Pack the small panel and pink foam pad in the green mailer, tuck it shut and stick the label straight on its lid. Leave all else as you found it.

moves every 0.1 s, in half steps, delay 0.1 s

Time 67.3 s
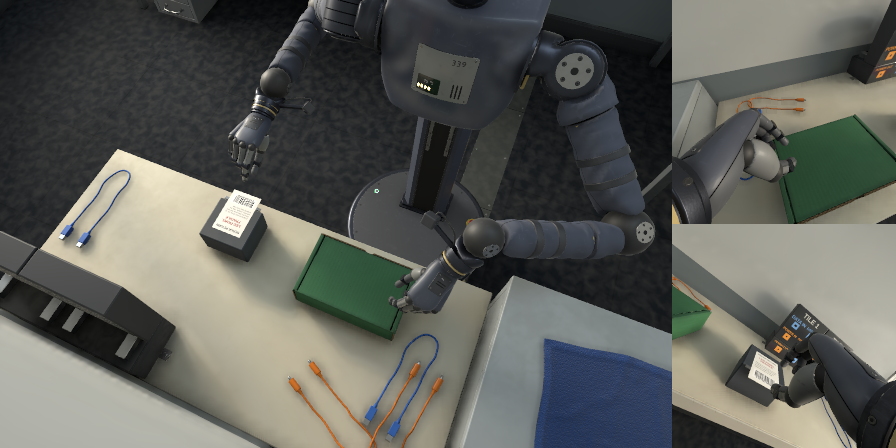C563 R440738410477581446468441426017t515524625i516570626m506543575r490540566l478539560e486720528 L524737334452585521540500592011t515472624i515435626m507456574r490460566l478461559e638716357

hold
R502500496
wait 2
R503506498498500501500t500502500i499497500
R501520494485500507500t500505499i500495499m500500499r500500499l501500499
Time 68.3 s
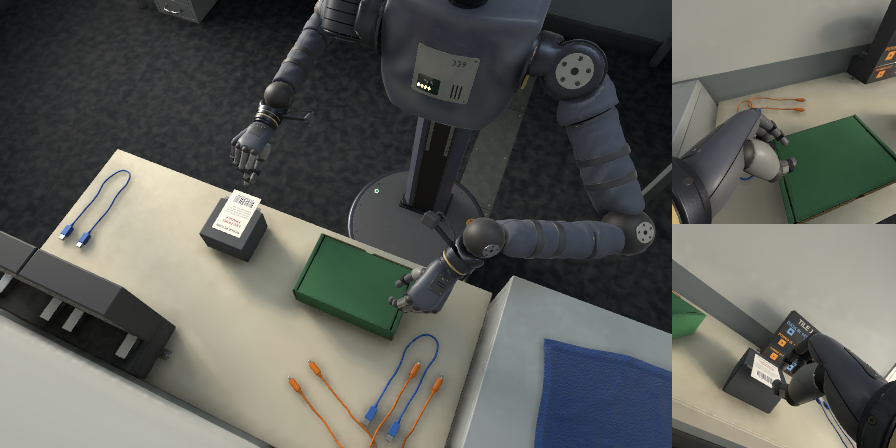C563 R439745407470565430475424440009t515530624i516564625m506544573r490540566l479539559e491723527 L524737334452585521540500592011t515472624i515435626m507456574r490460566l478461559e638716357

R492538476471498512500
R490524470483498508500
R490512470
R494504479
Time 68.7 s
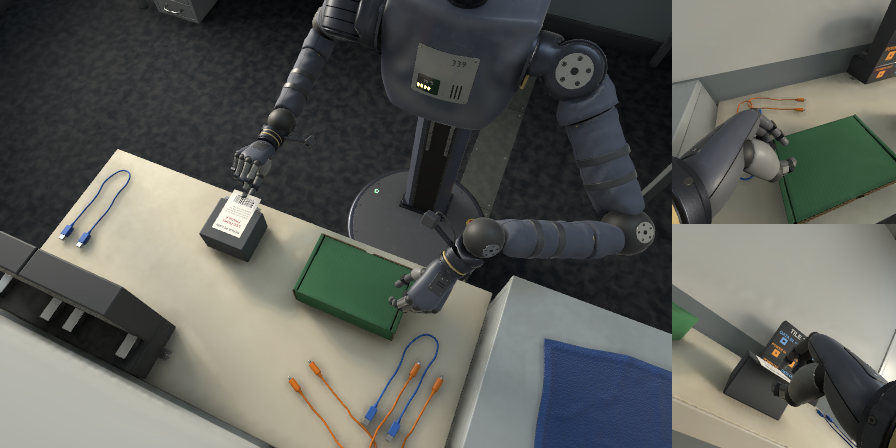C563 R436752402467550420481413454012t515527625i515566626m506543574r490540566l479539560e488729520 L524737334452585521540500592011t515472624i515435626m507456574r490460566l478461559e638716357

hold
hold
hold
R502500499
hold
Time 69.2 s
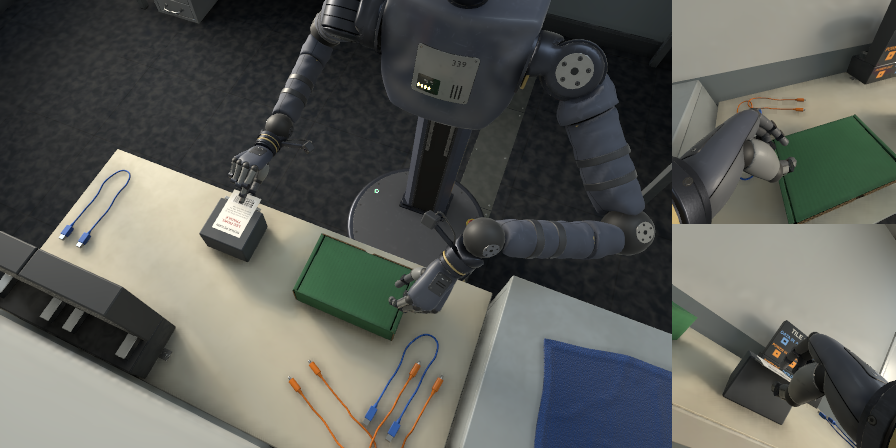C563 R435752400467550420481414454012t515527625i515566626m506543574r490540566l479539560e487730520 L524737334452585521540500592011t515472624i515435626m507456574r490460566l478461559e638716357

R502498499
hold
R503500500
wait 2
Rt500506500i500495500
Ri500494500
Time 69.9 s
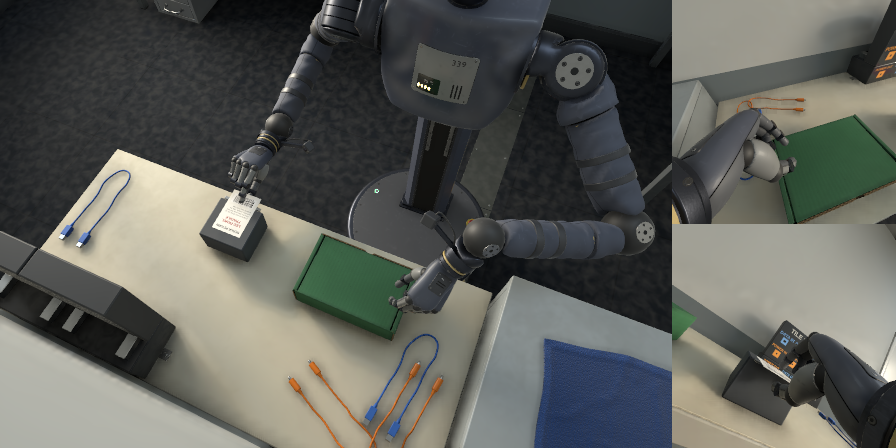C563 R435752400467550420481414454012t515528625i515566626m506543574r490540566l479539560e487730520 L524737334452585521540500592011t515472624i515435626m507456574r490460566l478461559e638716357

Rt500506500i500493500
Rt500505500i501493500
Rt500505500i501493500
Rt500505500i501493500
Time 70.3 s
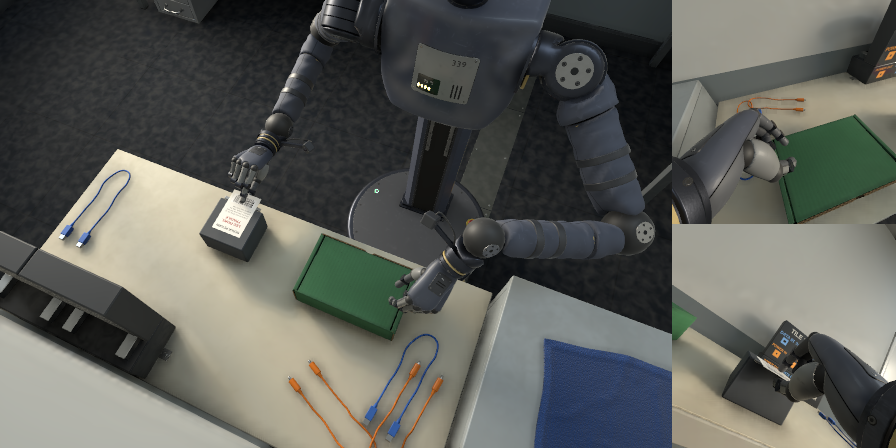C563 R435752400467550420481414454000t515535625i516558626m506543574r490540566l479539560e487730520 L524737334452585521540500592011t515472624i515435626m507456574r490460566l478461559e638716357

Rt500505500i501494499
Rt500506499i500498499
Rt500503498i501494498
Rt501507497i502488496m500500498r500500498l500500498
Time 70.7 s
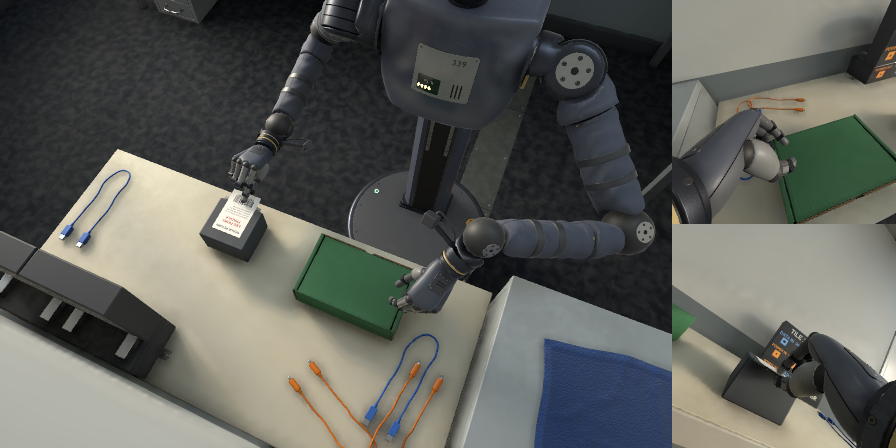C563 R436751400467550420481413454000t515540625i516555626m506543574r490540566l479539560e487730520 L524737334452585521540500592011t515472624i515435626m507456574r490460566l478461559e638716357

Rt501511496i503483494m500500497r500500497
Rt501513495i503482493m500500497r500500497l501500497
R503500500t501512496m500500497r500500497
R506484508i503484494m500500497r500500497l501501497
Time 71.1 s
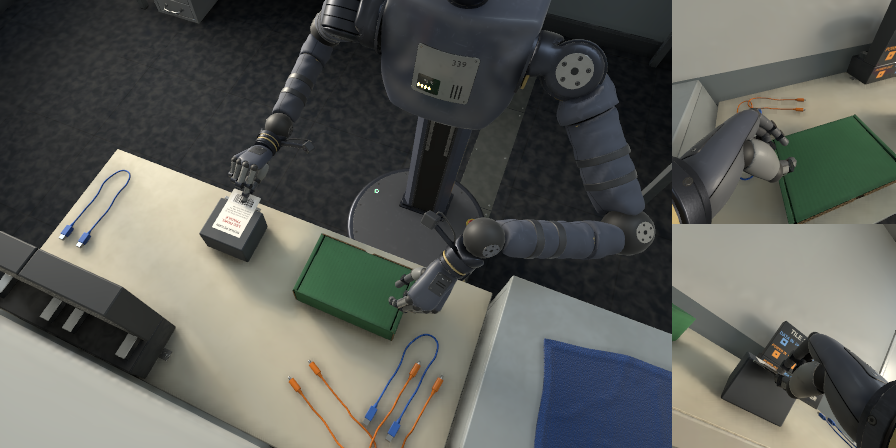C563 R435751400466550420481413454000t515541623i516553626m506543571r490540563l479539557e487730520 L524737334452585521540500592011t515472624i515435626m507456574r490460566l478461559e638716357

R509466516m500500497r500500497
R514452525i502484494m500500497r500500497l500500498
R515446526m500500497r500500497l500500498
R516440531
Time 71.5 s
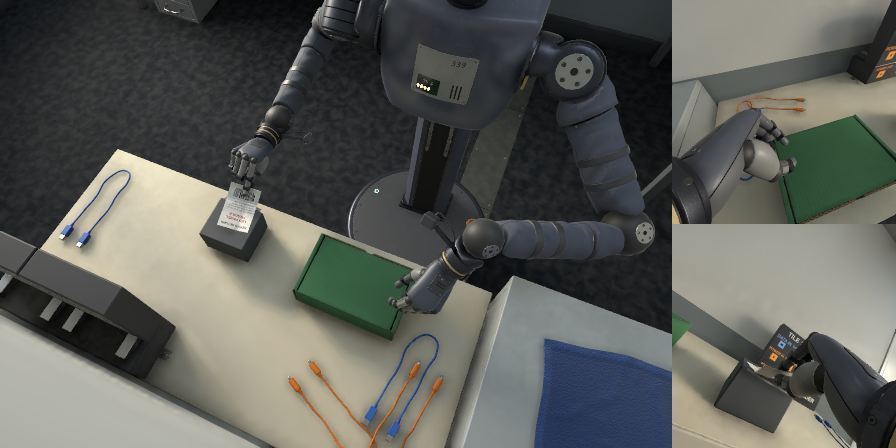C563 R437743404467550420481414453000t514541624i517551626m506543567r490540560l479540554e490725525 L524737334452585521540500592011t515472624i515435626m507456574r490460566l478461559e638716357

R517438532t503512495m500500497r500501498l500501498
R518446527500496500500
R514456512502492499500
R511460472506482495500m500501499r500501499l500501499
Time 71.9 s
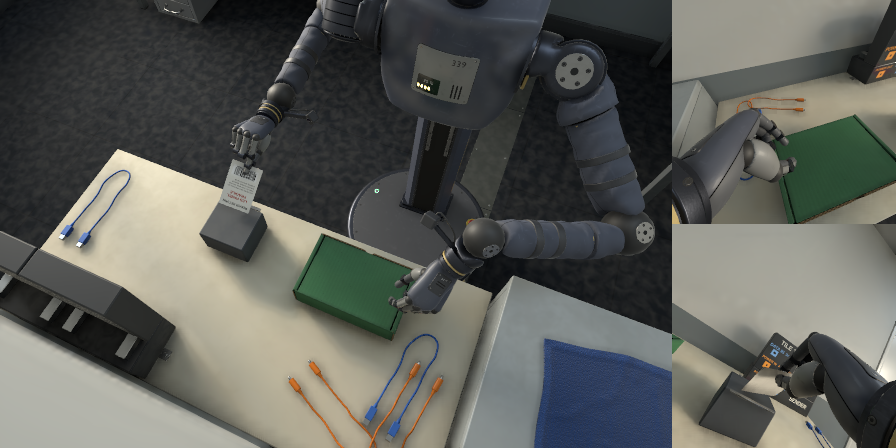C563 R440731410468551420481414453000t514541623i517551625m506543564r490541558l479541552e491716532 L524737334452585521540500592011t515472624i515435626m507456574r490460566l478461559e638716357

R511462432511472492500
R514462399517470489500
R520464384522474489500t504512496i503487495m500501499r499501499
R527468384523482490500
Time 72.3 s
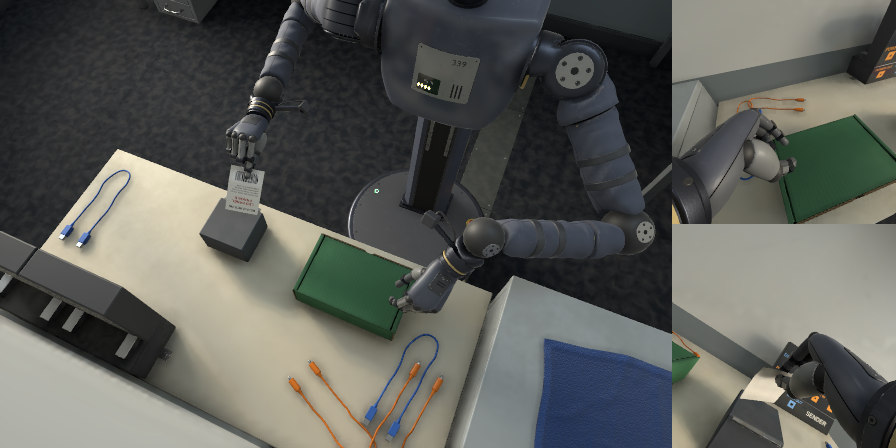C563 R443723395487560421486420441000t514541623i517550625m506544563r490542557l478542551e466717521 L524737334452585521540500592011t515472624i515435626m507456574r490460566l478461559e638716357

R532476390523488490500
R538484398524496492500e431542379
R546492405525504493500i498486494r500501499e456548370
R555496410523510497500
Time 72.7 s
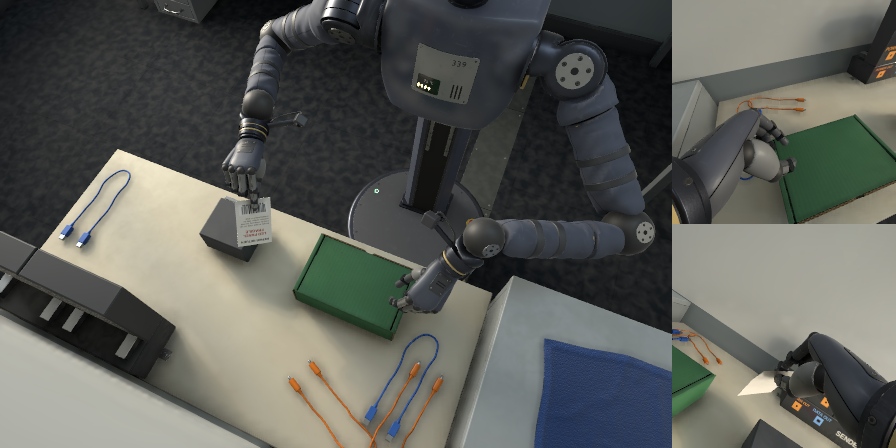C563 R450719373496573432485433428000t516541624i521550626m506545563r490542556l478542551e452728494 L524737334452585521540500592011t515472624i515435626m507456574r490460566l478461559e638716357

R577502413521518501500
R599508419518524504500
R617512436506528508500t505512495i501487494
R626516457494528512500
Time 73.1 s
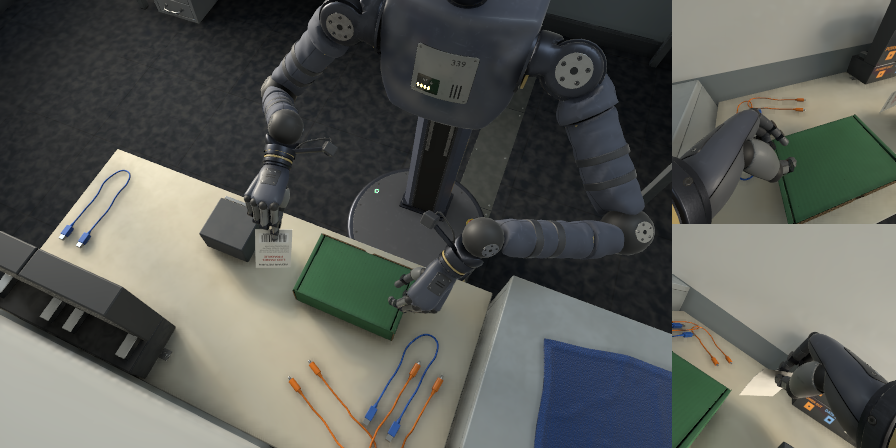C563 R467720356487582444475443422000t515541624i519550625m506545563r490543556l478542551e465744460 L524737334452585521540500592011t515472624i515435626m507456574r490460566l478461559e638716357

R631520478481522515500e627552479
R628524490471516517500e603534522
R616530497463510521500e559518551
R601536501460504520500e526506558
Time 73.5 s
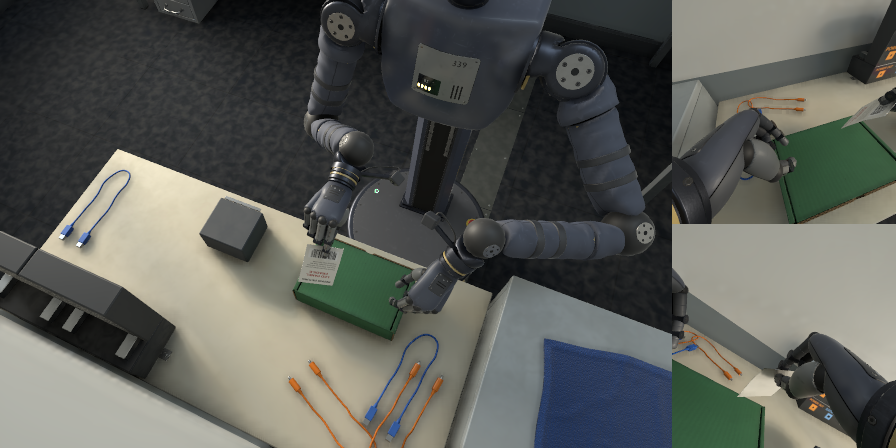C563 R493724351470570435471429436000t516541623i520550625m506545563r490543556l478542551e489753460 L524737334452585521540500592011t515472624i515435626m507456574r490460566l478461559e638716357

R570542502465496517500e502500556
R538540501476494511500e491498547
R516526501486496505500
hold
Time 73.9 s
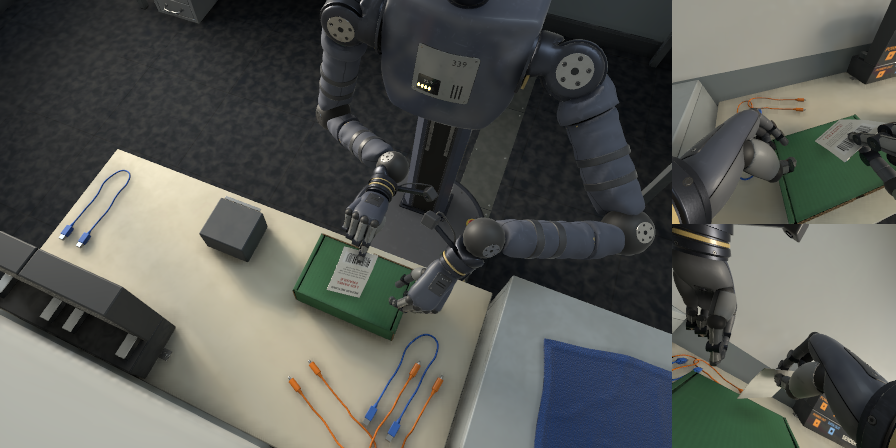C563 R506731351465551422480414453000t516541623i520550625m506545563r490543556l478542551e490753467 L524737334452585521540500592011t515472624i515435626m507456574r490460566l478461559e638716357

hold
Rt505512496i499486494
hold
R499502498499502498500 L500504500
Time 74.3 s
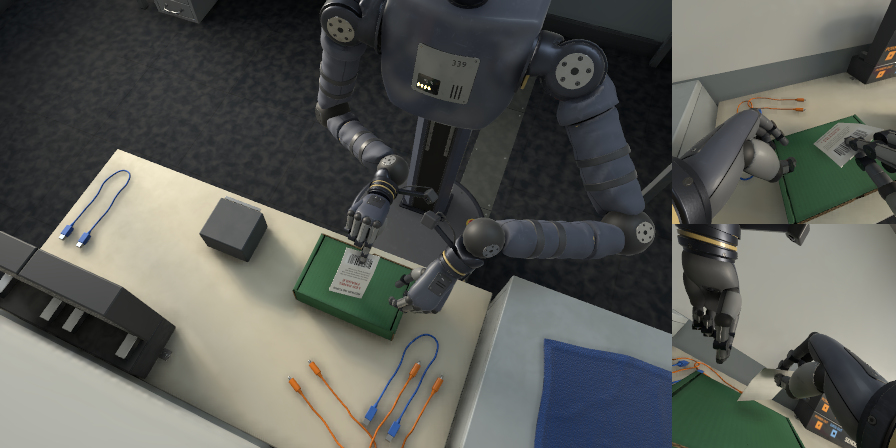C563 R506731351465550421480413454000t516541623i519551625m506545563r490543556l478542551e490753467 L524737334452585521540500592011t515472624i515435626m507456574r490460566l478461559e638716357

R500506500494510489500 L494508499
R502508499490518480500t506512496i501487495e512502496 L488512501
R504510499488520474500e509502486 L487514502
R502510499487522472500e520504487 L487514502
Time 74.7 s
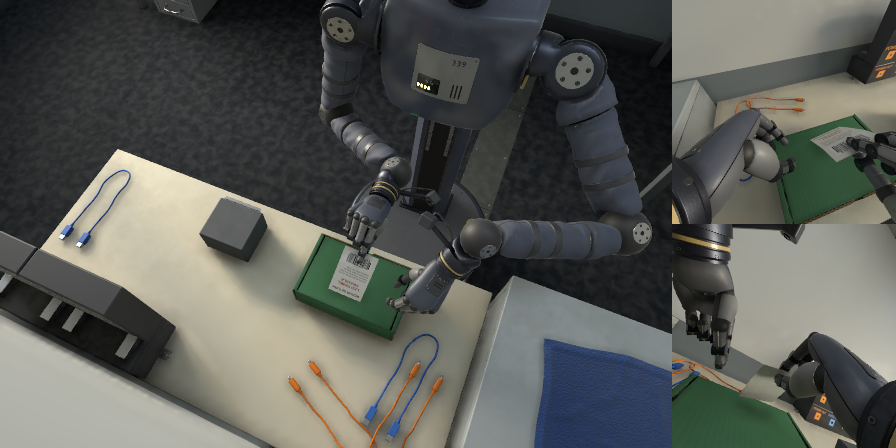C563 R506732352463550421468414461000t516541624i517551625m506545563r490543556l478542551e494753465 L522738334452585521540500592011t515472624i515435626m507456574r490460566l478461559e635718357

R502512499485522474500 L487514502
R503514500487520477500 L487512502
R502530503493512485500 L490512503
R505546506498506494500 L490512503
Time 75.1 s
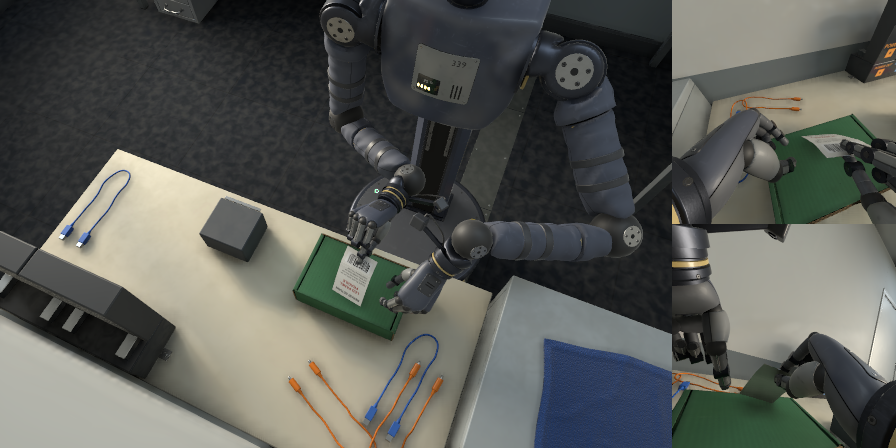C563 R506734352461549422447419475000t516541624i517551625m506545563r490543556l478542551e501754464 L519740335452585521540500592011t515472624i515435626m507456574r490460566l478461559e632720357

R507554512 L488512501
R509552518 L488512501
R509548518 L490512503
R510542513 L491512502501500502500
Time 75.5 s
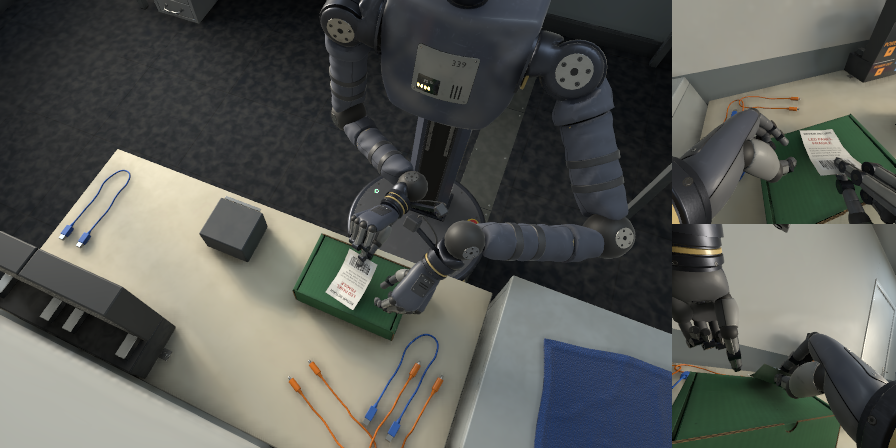C563 R507745355461549422446419476000t516541624i517551625m506545563r490543556l478542551e501754468 L516742335452585521540500592011t515472624i515435626m507456574r490460566l478461559e630721357

R506526505 L496508501
hold
hold
hold
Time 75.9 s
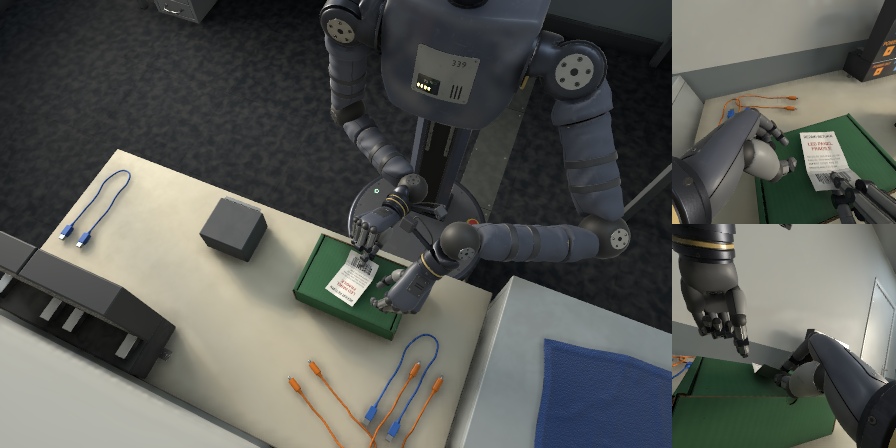C563 R507749356461549422446419476000t516540624i517550625m506545563r490543556l478542551e501754469 L515743336451585522540500592011t515472624i515435626m507456574r490460566l478461559e629722357

R501500502 L514512502
L525524503
L525528503
L517526502
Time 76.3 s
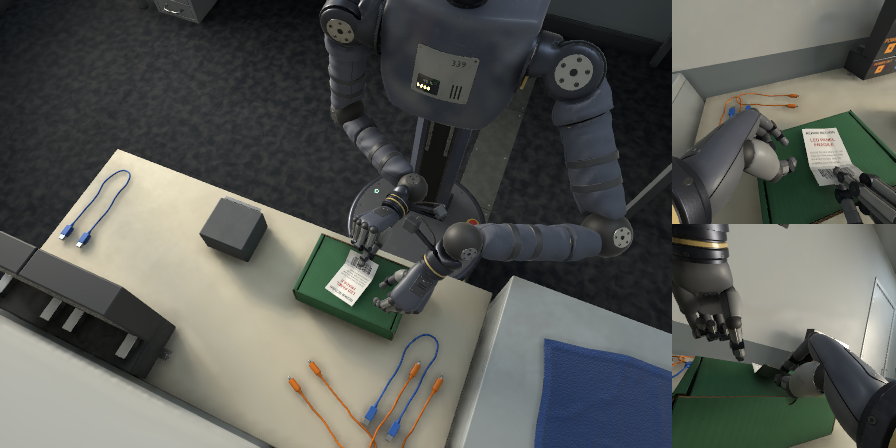C563 R507749356461549422446419476000t516540624i517551625m506545563r490543556l478542551e501754469 L518746336451585521540500592011t515472624i515435626m507456574r490460566l478461559e633722359

L508524501
L504522499
L503514498
hold
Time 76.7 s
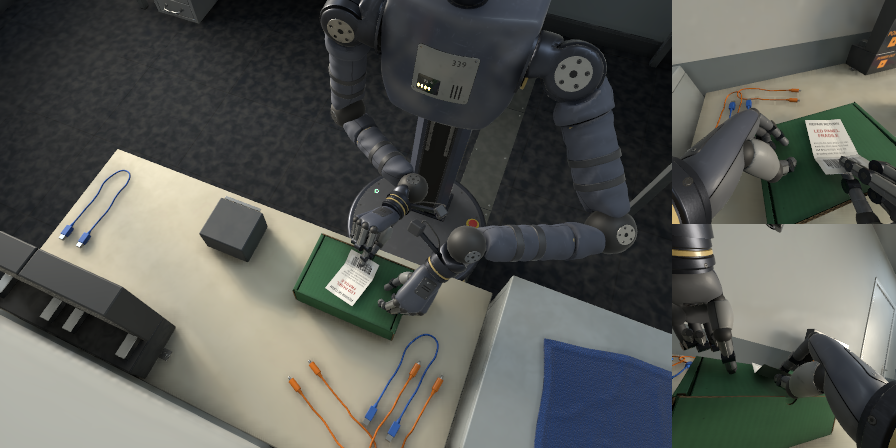C563 R507749356461549422446419476000t516540624i517551625m506545563r490543556l478542551e501754469 L519750337451584521540500592011t515472624i515436625m507456574r490460566l478461559e634723361

L502510499i499498500
hold
R500500497
R498488491
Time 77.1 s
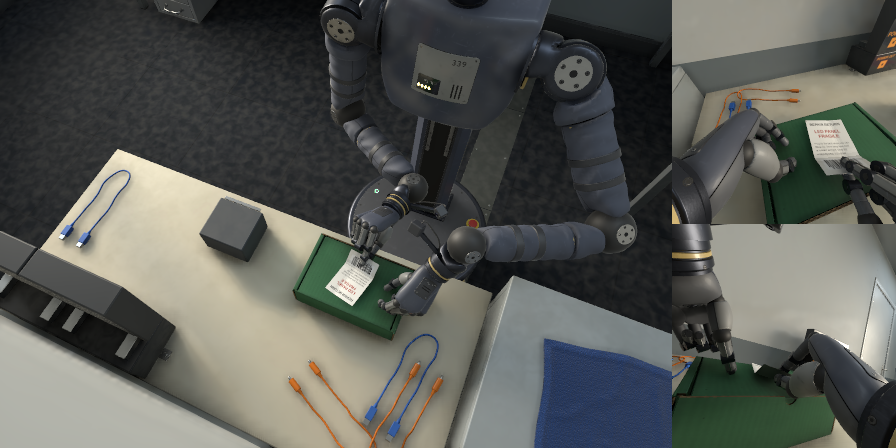C563 R507749356461549422446419476000t516540624i517551625m506545563r490543556l478542551e501754469 L519750337451584521540501592011t515472624i515436625m507456574r490460566l478461559e634723361

R496474485 Li499497500
R495466481501498502500 Li499497501
R495464481502494506500
R495464481503492508500 Li499497501
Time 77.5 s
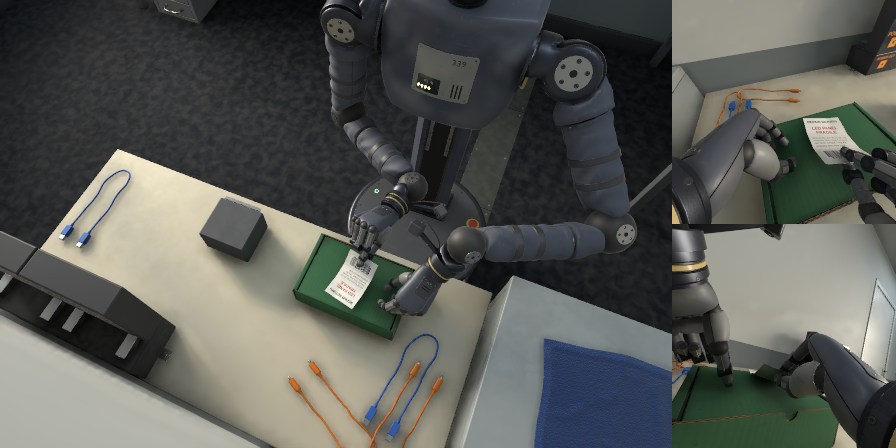C563 R506743354461549422447419475000t516540624i517551625m506545563r490543556l478542551e500754466 L519750337451584521540501592011t515472624i515436625m507456574r490460566l478461559e634723361

R494466482504492509500 Li499496501
R493466480505490514500
R493464480508486517500
R494464482510484520500e450494493
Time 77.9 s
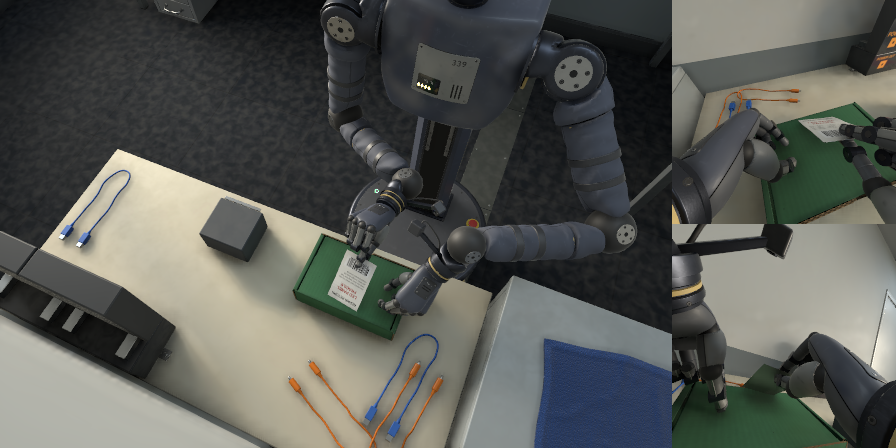C563 R505735350462549421456416469000t516540624i517551625m506545563r490543556l478542551e496754463 L519750337451584521540501592011t515472624i515436625m507456574r490460566l478461559e634723361

R496464485511482522500e433490488
R500464493513480523500e430488493 Li498495501
R502466499511480522500e439488499
R503480500505488514500e461490505
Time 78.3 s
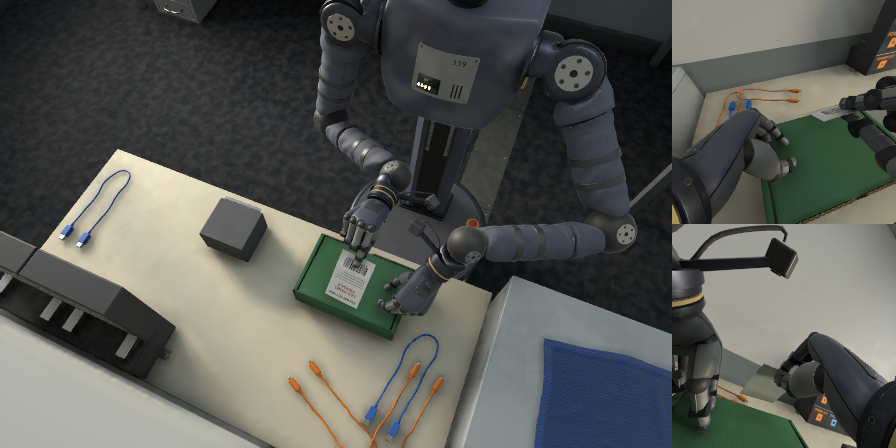C563 R504727348465550421475413457000t516540624i517551625m506545563r490543556l478542551e485752460 L519750337451584521540501592011t515472624i515436625m507456574r490460566l478461559e634723361

hold
hold
R500504497 Li499495501
Li499494501
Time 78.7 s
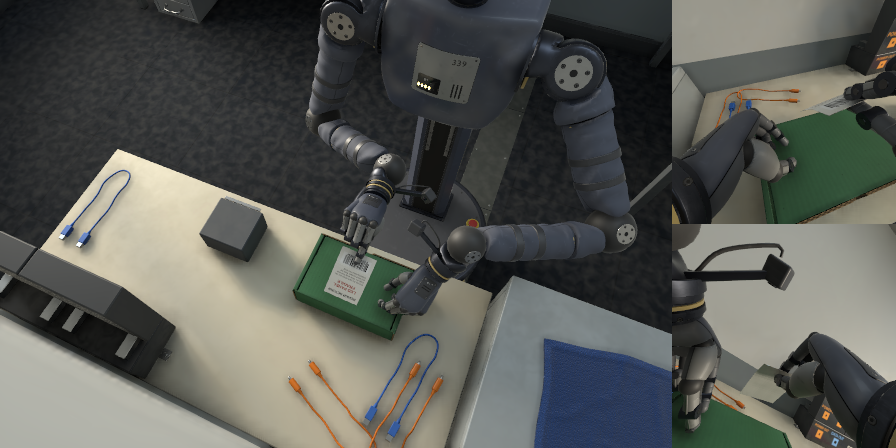C563 R504725348466549420480413455000t516540624i517551625m506545563r490543556l478542551e484751460 L519750337451584521540501592011t515472624i515436625m507456574r490460566l478461559e634723361

hold
R500504497
R500506497
hold
Rt504512496
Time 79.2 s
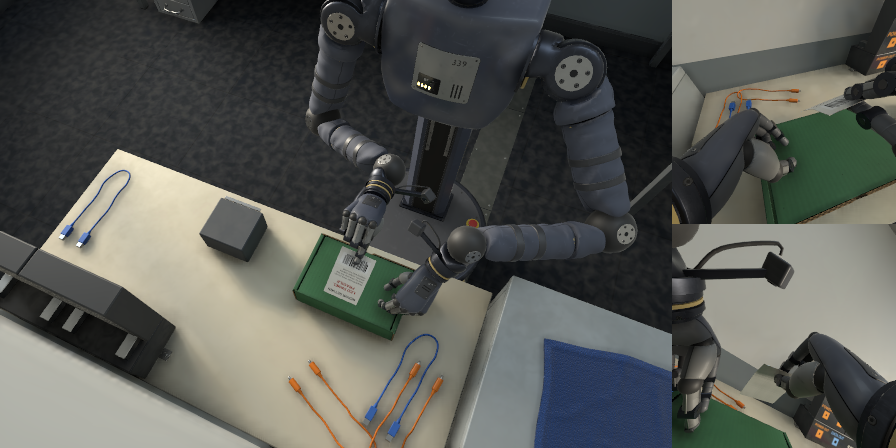C563 R504725348466549420480413455000t516540624i517551625m506545563r490543556l478542551e484751460 L519750337451584521540501592011t515472624i515435625m507456574r490460566l478461559e634723361

hold
R503502498503500500500 Li498493501
R504510502 L505502496t500502500i498491500
R507520510 L510486493
